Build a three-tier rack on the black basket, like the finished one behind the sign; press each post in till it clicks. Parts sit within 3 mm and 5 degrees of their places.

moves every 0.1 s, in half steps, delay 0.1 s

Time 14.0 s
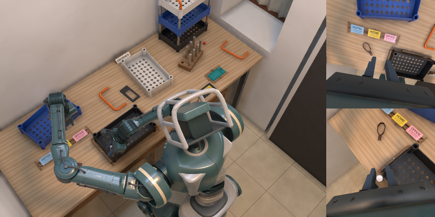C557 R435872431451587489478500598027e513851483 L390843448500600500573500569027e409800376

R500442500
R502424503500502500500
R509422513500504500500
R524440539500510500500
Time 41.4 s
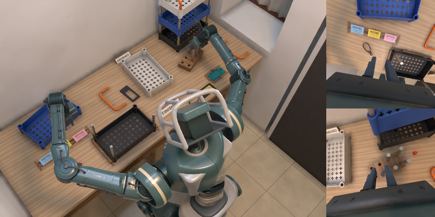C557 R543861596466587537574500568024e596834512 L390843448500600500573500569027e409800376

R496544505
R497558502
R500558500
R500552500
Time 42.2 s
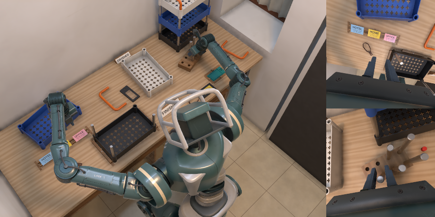C557 R543878596466587537574500568024e596839510 L390843448500600500573500569027e409800376

R500500500500500500476
hold
hold
hold
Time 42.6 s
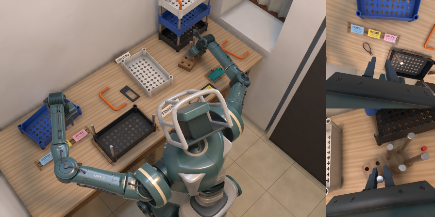C557 R543878596466587537574500568014e596839510 L390843448500600500573500569027e409800376

hold
hold
R500470500
R496440498
R482432481500492500500
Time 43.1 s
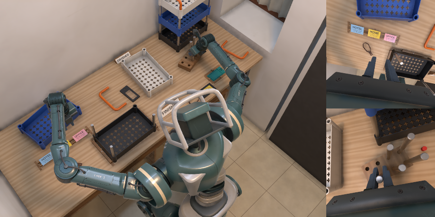C557 R543874596466587537574500568013e596837511 L390843448500600500573500569027e409800376

R463444459500482500500
R443462440500476500500
R429478422498474501500
R423488417498474501500
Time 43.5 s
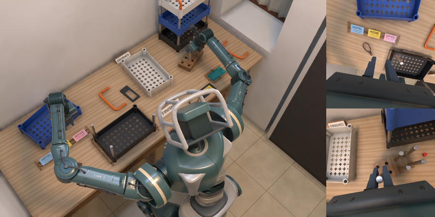C557 R533863586462586533564499577013e598836511 L390843448500600500573500569027e409800376

R423488417498474501500
R423490417498472501500
R423492417500472500500
R423490417500474500500e476506507
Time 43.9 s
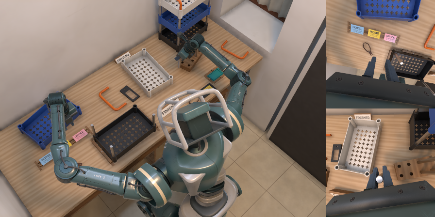C557 R516861568456586524547500588013e595838511 L390843448500600500573500569027e409800376

R423490417500474500500
R424488418500474500500
R423490417498474501500
R423488417498474501500
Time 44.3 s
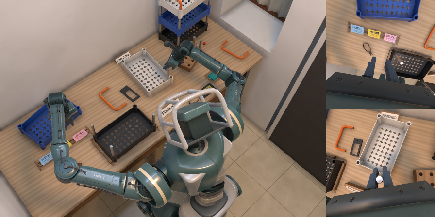C557 R499859550452587515529500596013e587840513 L390843448500600500573500569027e409800376

R425490416500472500500
R426490417500472500500
R426490417500474500500
R426490417500474500500
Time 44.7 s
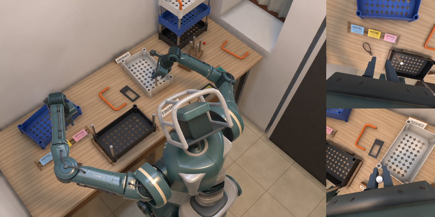C557 R482857531450587505509500600013e573843514 L390843448500600500573500569027e409800376

R425490416500474500500
R425492416500474500500
R428496421498474501500
R442512435498478501500
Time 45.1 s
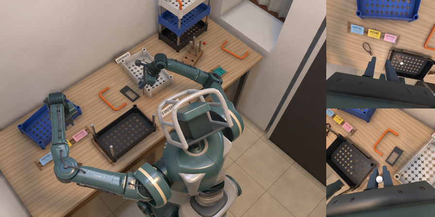C557 R466855513451587495489500599013e557843513 L390843448500600500573500569027e409800376

R458526451500482500500
R478526474
R493516493
R500508500
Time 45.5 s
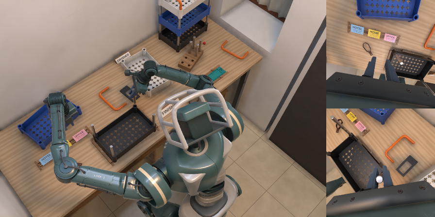C557 R458859504452587490479500598013e551846511 L390843448500600500573500569027e409800376

hold
hold
hold
R502512499
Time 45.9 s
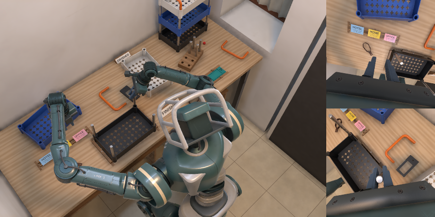C557 R458860504451587490479500598013e552846511 L390843448500600500573500569027e409800376

R503526498
R503532498
R502530499500498500500
R500530500
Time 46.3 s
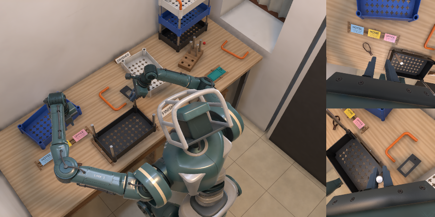C557 R458866504451587489478500598013e554849510 L390843448500600500573500569027e409800376

R500534500500500500500
R500534500
R500534500
R498530501
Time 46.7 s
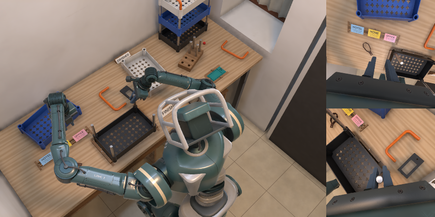C557 R459870504451586490478499598013e555851509 L390842447500600500573500569027e409800376

R498526501
hold
hold
R499508498
R499502498500500500514
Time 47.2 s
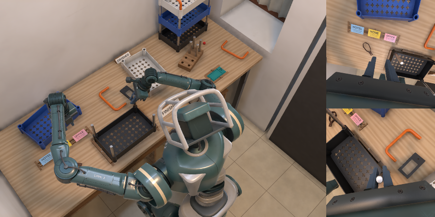C557 R458872504451587489478500598013e555851509 L390843447500600500573500569027e409800376

R500500500
hold
hold
R500496500
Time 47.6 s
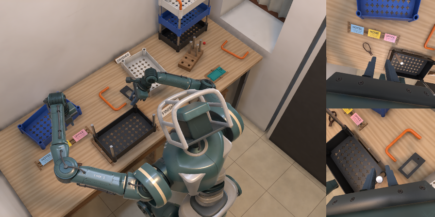C557 R458872504451587489478500598027e555851509 L390843448500600500573500569027e409800376

R500476500
R500450500
R500430500
R504424502
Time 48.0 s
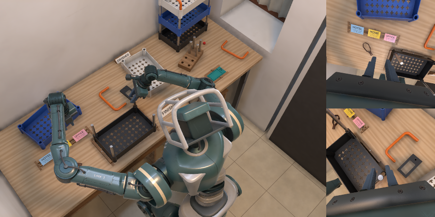C557 R458862504451586489478500598027e553847511 L390843448500600500573500569027e409800376

R524438511e508466516
R548458521
R569480531
R577496533499500498500
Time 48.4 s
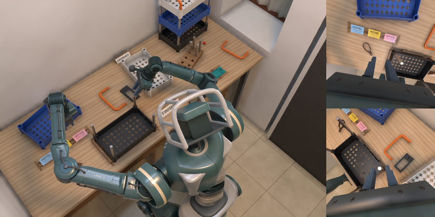C557 R468852508451586489478500598027e560842514 L390843448500600500573500569027e409800376

R565502529
R548504521
R524504511
hold
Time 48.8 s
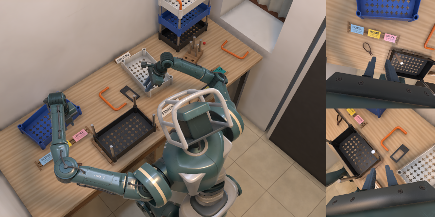C557 R479853513451587489479500598027e570842514 L390843448500600500573500569027e409800376

R500500500
hold
hold
B501504494
B503511483
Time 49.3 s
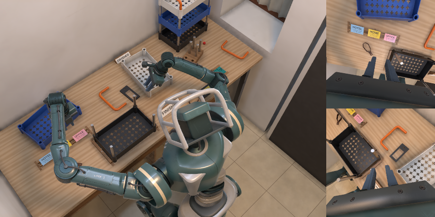C557 R479853513451587489479500598027e570842514 L390843448500600500573500568027e408800376

B504519471
B505525463
B507529457
B507531453
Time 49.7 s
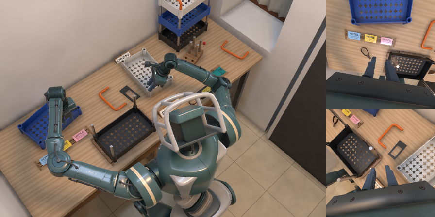C557 R483852513450587495489500599027e574842505 L387842458500600500580500560027e398800385

B507531453
B506528457
B505524465
B504517474
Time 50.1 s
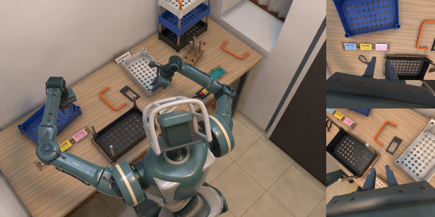C557 R487853513450587501502500600027e577842492 L386843471500600500587500549027e387800397

B502510485
hold
hold
hold
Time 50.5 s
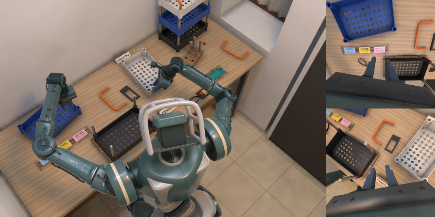C557 R488853513450587502505500600027e577842490 L386843473500600500588500547027e385800399

hold
hold
L481520501500522500500
L461542502500544500500
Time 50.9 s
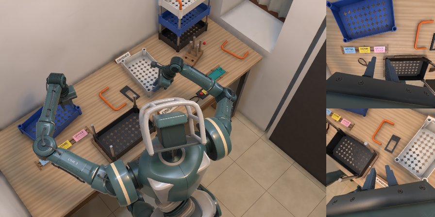C557 R489853513450587502505500600027e577842490 L384844473500600500591500541027e385800399

L450556504500556500500
L448558506500562500503
L452560503500564500500
L453564502502564499500
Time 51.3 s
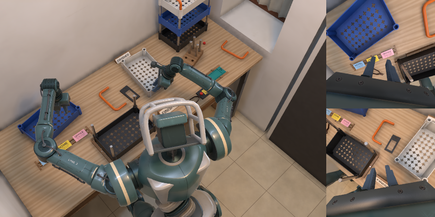C557 R488853513450587502505500600027e577842490 L373857474500600500600500498030e384807400

L461568502503564501500e499526506
L468570502501564502500e502526506
L479570502501562502500e502528506
L488566501500554500500
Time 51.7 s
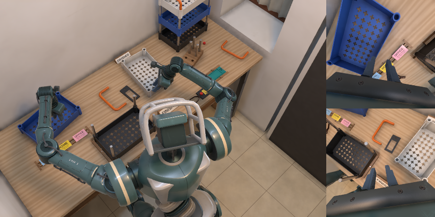C557 R488853513450587502505500600027e577842490 L366872474500600500588500452030e384813402

L494546499500532500500
L498522501
L500508500
hold
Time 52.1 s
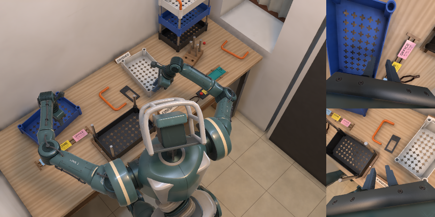C557 R488853513450587502505500600027e577842490 L366879474500600500580500440030e385816402

L500500500
hold
L500502500
L498520501
L497542499
L497554499
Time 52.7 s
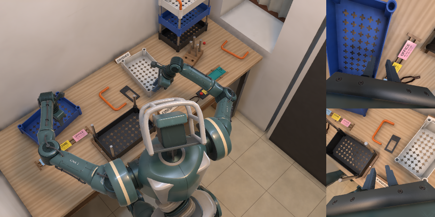C557 R489853513450587502505500600027e577842490 L365882474500600500580500440030e385819403

L500556500
L500552500
L500542500
L500524500
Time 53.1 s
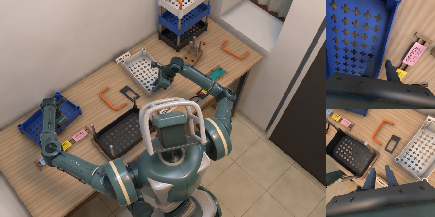C557 R488853513450587502505500600027e577842490 L365893474500600500580500440030e386824404

hold
hold
L500500500500500500470
L500500500
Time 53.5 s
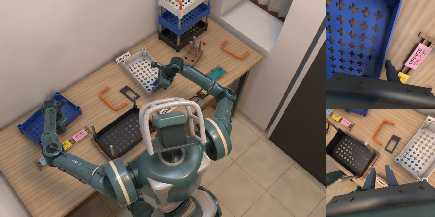C557 R488853513450587502505500600027e577842490 L365895474500600500580500440030e386825404

hold
hold
hold
hold
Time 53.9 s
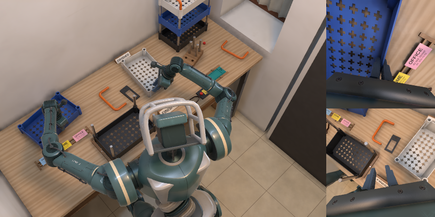C557 R488853513450587502505500600027e577842490 L365895474500600500580500440003e386825404

hold
hold
L500470500e497480499
L500436500e493464490
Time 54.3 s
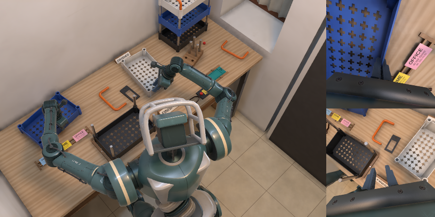C557 R488853513450587502505500600027e577842490 L365893474500600500580499440003e386823404

L503406501501502502500e489454488
L508396497501504502500
L521392496500506500500
L535396491500506500500
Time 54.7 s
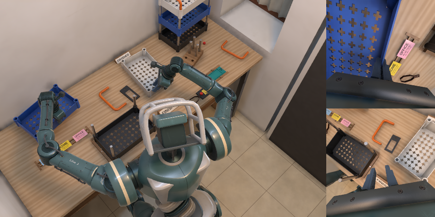C557 R488853513450587502505500600027e577842490 L368872474500600500579500438003e384813401

L553406489
L567418484500504500500e494458477
L582434482500506500500
L592448480500506500500
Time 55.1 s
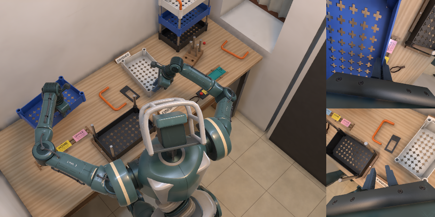C557 R488853513450587502505500600027e577843490 L382854470500600500576500435003e383805396

L600466477500504500500
L604478476500504500500
L607486477500506500500
L607488477500506500500
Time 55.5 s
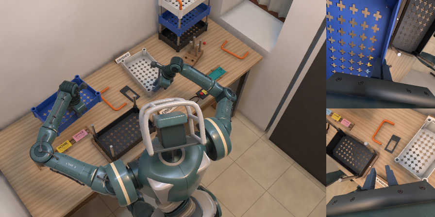C557 R488853513450587502505500600027e577843490 L404848465500600500574500433003e382803394

L607492477500506500500e508486516
L607492477e512482521
L607492477502504499500e516482528
L607490477502506499500
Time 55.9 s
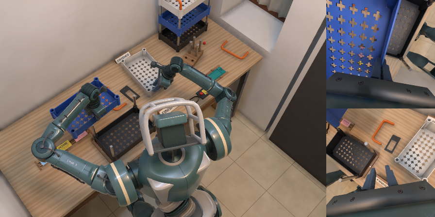C557 R488853513450587502505500600027e577843490 L427846460499600500572500431003e385799399

L607490477500506500500
L607490477500506500500
L607492477500506500500
L603498477
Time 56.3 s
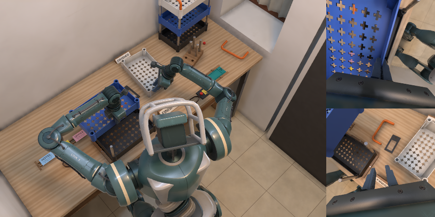C557 R488853513450587502505500600027e577843490 L451844455499600500569500427003e392796410

L583514481500504500500
L559526487e528498534
L530526494502502499500e514502517
L509516499
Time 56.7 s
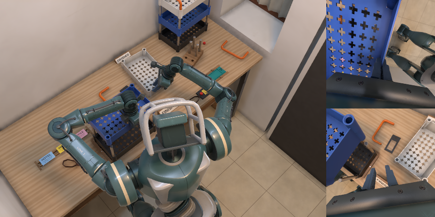C557 R488853513450587502505500600027e577842490 L464849452500600500567500426003e398795417

hold
L498500501500500500500
hold
hold
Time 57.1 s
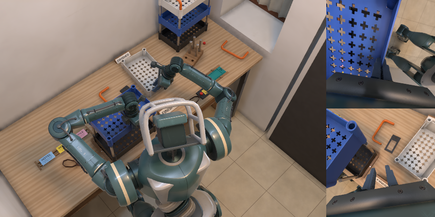C557 R488853513450587502505500600027e577843490 L464850452500600500567500426003e398796417

L500510500
L501522502
L501526502
L501526502
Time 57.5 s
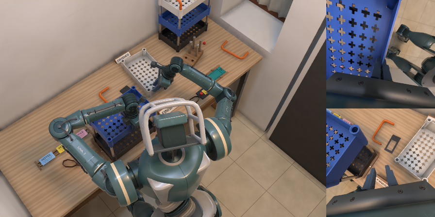C557 R488853513450587502505500600027e577843490 L464854452500600500567500426003e398798418

L498526501503500501500
L498526501
L496526501
L496524501
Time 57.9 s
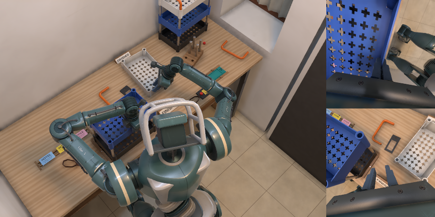C557 R488853513450587502505500600027e577843490 L464860453500600500567500426003e397801418

L498514501
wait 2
L500502500
L500500500497500499524
hold
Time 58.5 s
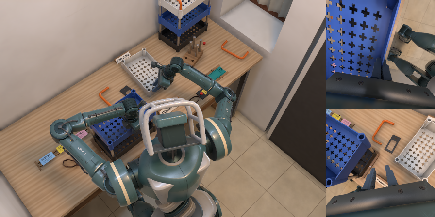C557 R488853513450587502505500600027e577843490 L464861453500600501567501426004e397802419

hold
hold
hold
hold
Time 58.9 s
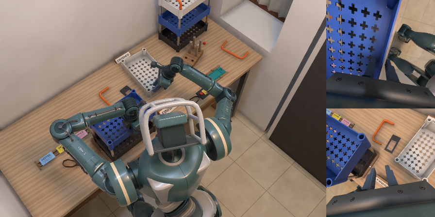C557 R488853513450587502505500600027e577843490 L464861453500600500567500426027e397802419

L500496500
L500472500
L498446501
L494430502501504502500e499462488
L482430505500508500500e494462480
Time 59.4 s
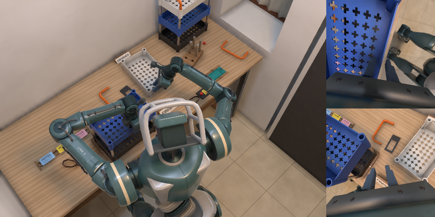C557 R488853513450587502505500600027e577842490 L464853453500600500567500426027e397797417

L454448514500516500500
L425470524500524500500
L406486529500526500500
L402496529500526500500
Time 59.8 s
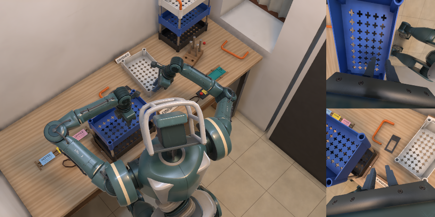C557 R488853513450587502505500600027e577842490 L452843456500600500556500417027e391796409

L400500530500528500500
L400502530501528502500
L401502532501528502500
L401502532501528502500e488506479
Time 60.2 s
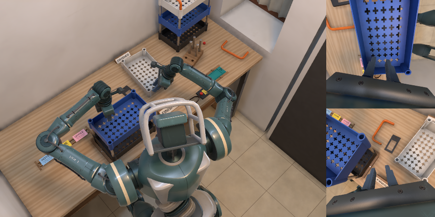C557 R488853513450587502505500600027e577842490 L430843463500600500538500408027e386801402

L400502530500528500500
L400500530501528502500
L400502530501528502500
L401502532501528502500
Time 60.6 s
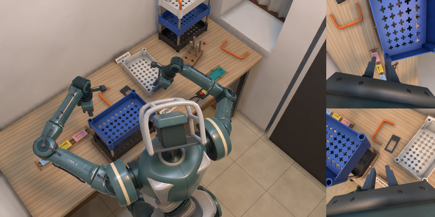C557 R488853513450587502505500600027e577842490 L408843470500600500518500402027e385802399

L403508531500528500500
L406518532501528502500
L412538530501528502500e508510519
L424558527501528502500
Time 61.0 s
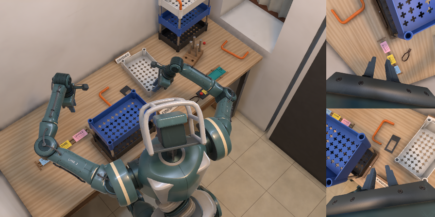C557 R488853513450587502505500600027e577842490 L386846476501600500497500400027e386805403

L442578522501528502500
L461588514501526502500
L481578508501522502500
L493558504501516502500
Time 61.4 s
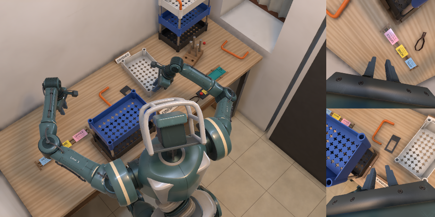C557 R488853513450587502505500600027e577842490 L375863479500600500478500402027e387812406

L499532503
L500510500500502500500
L500500500
hold
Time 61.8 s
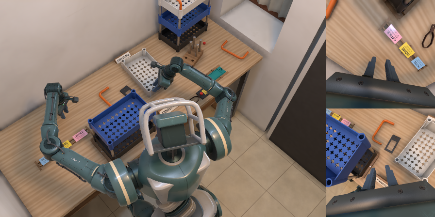C557 R488853513450587502505500600027e577842490 L374869480500600500472500404027e387814406

B500500499
B499502492
B497506480
B495511465
B493515452
